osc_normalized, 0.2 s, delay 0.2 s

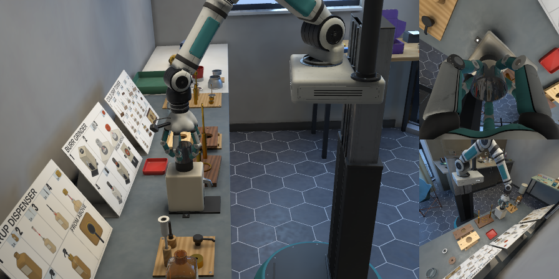R 512 301 210, 0 0 -100, -15 -99 0, 51, tips 0 -33 145, 32 -11 145, 19 27 145, -20 27 145, -32 -11 146. Base. Camera 213 1560 864, 15 -89 -43, -99 -14 -4

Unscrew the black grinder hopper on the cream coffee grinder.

[0.004, -0.003, 0.001, -0.001, 0.000, 0.624, 0.54, 0.000, -0.006, 0.006, 0.007, 0.003, 0.002, 0.000, 0.000, 0.000, -0.003, 0.005, 0.006, -0.006, -0.004, 0.006, 0.000, 0.000, 0.000]
